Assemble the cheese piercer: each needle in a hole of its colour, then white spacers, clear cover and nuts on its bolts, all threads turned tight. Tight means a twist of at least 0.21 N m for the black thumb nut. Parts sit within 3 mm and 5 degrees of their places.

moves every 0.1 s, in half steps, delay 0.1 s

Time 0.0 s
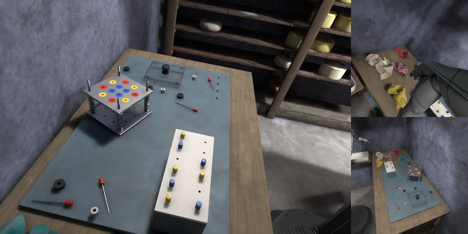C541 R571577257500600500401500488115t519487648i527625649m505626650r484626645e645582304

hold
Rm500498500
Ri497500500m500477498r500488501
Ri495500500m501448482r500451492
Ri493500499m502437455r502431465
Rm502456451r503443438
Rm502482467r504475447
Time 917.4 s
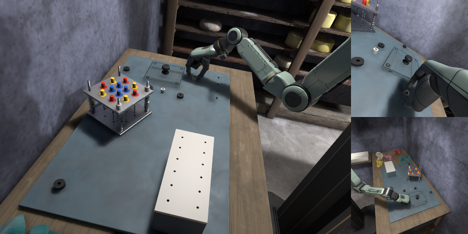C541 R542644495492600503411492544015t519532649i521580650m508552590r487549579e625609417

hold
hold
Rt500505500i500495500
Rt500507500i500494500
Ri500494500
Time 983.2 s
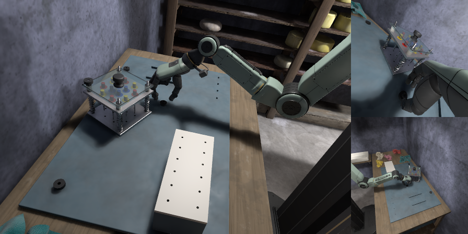C541 R506641441493600500400493503042t519526648i531587650m508587650r487548579e614608407

R500518500
hold
R500502500
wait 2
Rt500503500i500497500m500497500
Rt500504500i500496500m500495500
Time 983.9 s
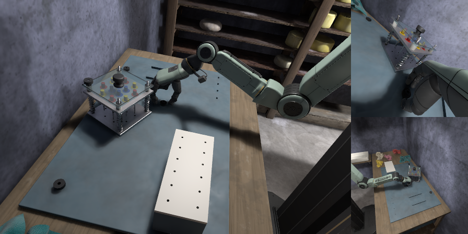C541 R506646441493600500400493503042t519526648i531587650m508587650r487548579e615609407

Ri500496500
Rt500503500i500496500m500495500
Rt500503500i500496500m500495500
Ri500496500m500495500
Rt500503500i500496500m500495500
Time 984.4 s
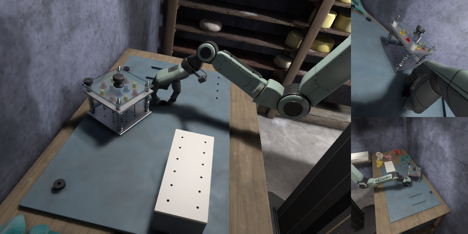C541 R506645441493600500400493503030t520530648i531580650m508580650r487548579e615609407

Rt500503500i500496500m500495500
Rt500503500i500496500m500495500
Rt500500501i500496500m500498500
Rt500499500i500496500m500501500
Ri500496500
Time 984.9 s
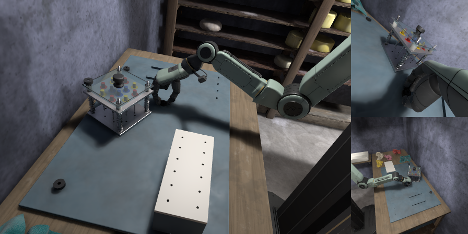C541 R506645441493600500400493503022t520533649i531574650m508574650r487548579e615609407

Ri500496500
Rt500502500i499500500m500499500
Rt500507499i499500499m500497499r500500499
Rr500500497
R500492500i500497499r500500496
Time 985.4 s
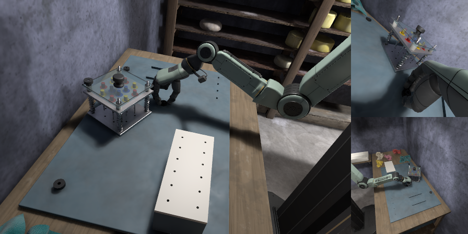C541 R506645441493600500400493503021t519533649i530572650m508574650r487548579e615609407

R500476500m500497499r500500496
R500460500t500506499m500497499r500500497
R499446498500498500500t500503499r500501497
R492430496
R486416491r500501498
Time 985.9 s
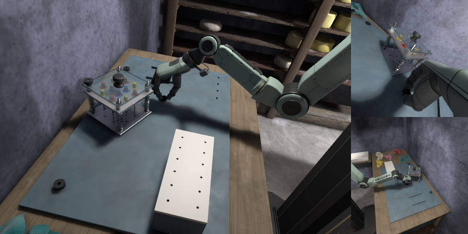C541 R506637441493600500400493503016t520536648i530570649m508574650r487549574e613608407

R476410485t500504499i500499500m500496498r500501498
R468410477t500505499i500498500r500501498
R460416467502498499500t500506499m500495498r500501497
R454424459t500505499
R455438454
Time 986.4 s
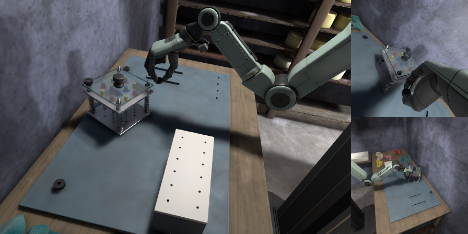C541 R499613436493600501400493502015t520536648i531569649m508573650r487551570e601603410

R458458451
R470482460497502500500
R482504476498502501500
R493512488
hold
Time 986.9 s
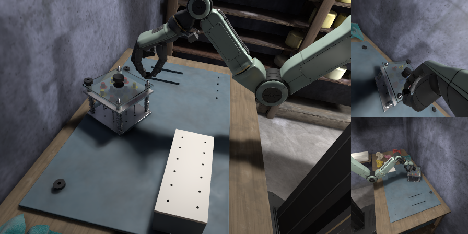C541 R489604425493600500400493503015t520536648i531569649m508574650r487551569e591598408

hold
R500500500
hold
R502502499
R503506498
R503510498
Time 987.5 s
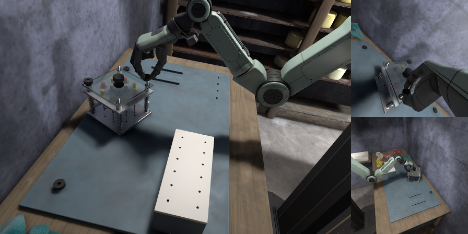C541 R489605424493600500400493503015t520536648i531569649m508573650r487551569e592598407

R502510499
R502508499
R500508500
R500508500
R500506500
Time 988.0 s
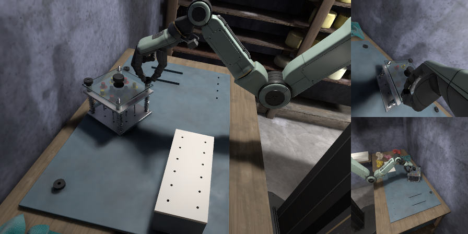C541 R490608424493600500400493503015t520536648i531569649m508573650r487551569e593599407

R500506500
hold
hold
hold
R500508500
R500514500
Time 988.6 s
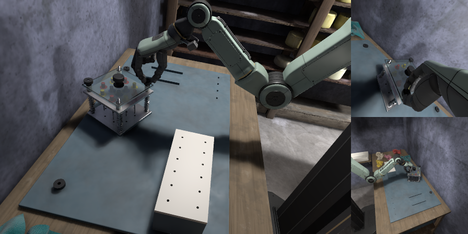C541 R490609424493600500400493503015t520536648i530568649m508573650r487551569e594600407

R500512500t501506499i500498499r500501499
Rt501508499
Rt501509498m500495498
hold
Rt501507499m500496499
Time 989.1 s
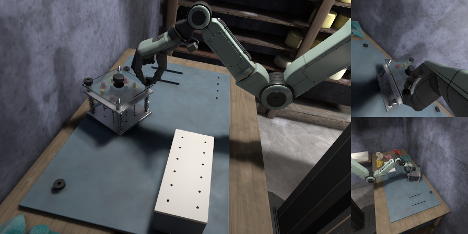C541 R490610424492600501400492503015t520536648i531568649m508573649r487552568e595600406

Rt500502500i500499500m500498500
Rt500499500i500501500m499500500
Rm500501500
Rt500499500
Rt500499500i500502500m500502500
Rt500497500i500504501m500505501
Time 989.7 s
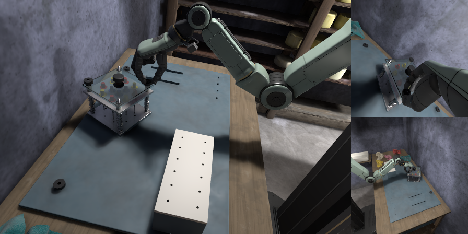C541 R490610424492600501400492503018t520534649i531568649m508573649r487552568e595600406

Rt500493500i500512501m500510501r500499503
Rt500492500i501519501m500513501r500499506
Rt500496500i500518500m500508500r500499506
Ri500506500m500502500r500499506
Rt500501500i500499501r500498505
